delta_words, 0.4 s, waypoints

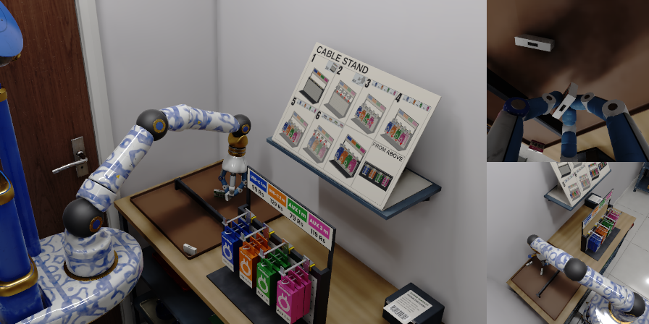R -35 1219 1703, -11 98 -16, 82 0 -58, 7, tips 0 -16 146, 8 6 143, -7 6 144. Base. Camera 1290, 0 54 84, 100 0 0

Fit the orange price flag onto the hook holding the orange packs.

R left 7 up 47 near 39 tipaway 2 ccw 7 close 7t500507497i496496497m504495497
